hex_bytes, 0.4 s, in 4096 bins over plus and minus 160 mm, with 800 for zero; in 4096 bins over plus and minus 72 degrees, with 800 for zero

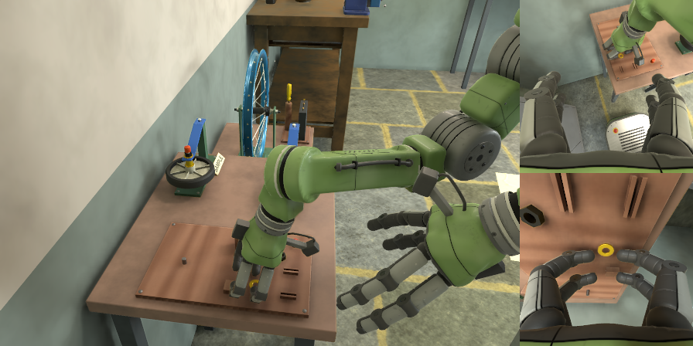R -35 555 470, -33 94 1, -4 0 -100, 27, tips 18 -22 131, 18 21 131, -18 22 131, -18 -22 131. L 137 376 338, -65 70 28, 44 5 90, 126, tips 18 74 147, 18 -74 147, -18 -74 147, -18 74 147. Base. Camera 1333, -1 56 83, 100 1 0

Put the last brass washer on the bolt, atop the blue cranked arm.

80A80082A800800800DE38008267FE8007BA7F98007BA800800846800800800800800800800000800800800800800800800800800800800800800800800
